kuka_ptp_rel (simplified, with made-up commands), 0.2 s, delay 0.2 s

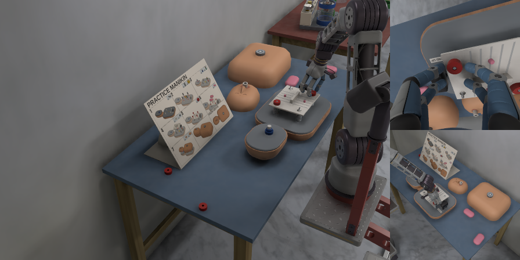R joints 55 15 117 12 40 -141, 621 -384 121, 19 -5 -98, 21 98 -1, 37, tips 19 -26 147, 18 27 146, -18 26 146, -18 -26 146. Torso joints 311. Base. Camera 129 1196 1108, 47 -65 -60, -83 -55 -5

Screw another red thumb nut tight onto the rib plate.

PTP_REL {A1 0.23, A2 0.27, A3 -0.34, A4 0.42, A5 1.01, A6 -4.72}
GRIP(37.1)
